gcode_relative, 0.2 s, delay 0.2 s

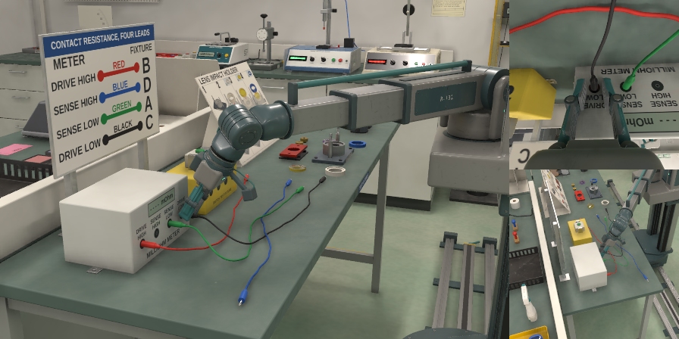R 620 580 63, 52 0 -86, 1 100 0, 26. Base. Camera 81 1657 530, 33 -90 -30, -94 -34 0

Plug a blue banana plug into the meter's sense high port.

G91 G1 X-28.1 Y13.9 Z18.0 A0.0 B0.0 C10.6 S35.8
